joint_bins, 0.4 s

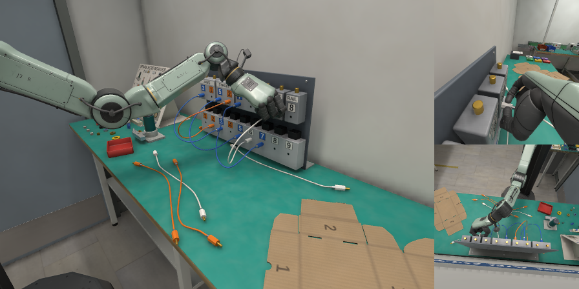R joints -10 49 66 -33 -82 87, 892 38 929, 48 15 -86, 30 -95 0, 0, tips 20 43 128, 25 69 131, 8 54 76, -14 52 67. Torso joints 528. Base. Camera 546 -690 1194, 19 89 -41, 97 -23 -5

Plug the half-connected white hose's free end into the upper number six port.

128 128 129 128 127 128 4 124 117 133 126 139 134 128 128 128 128 128 128 128 128 128 128
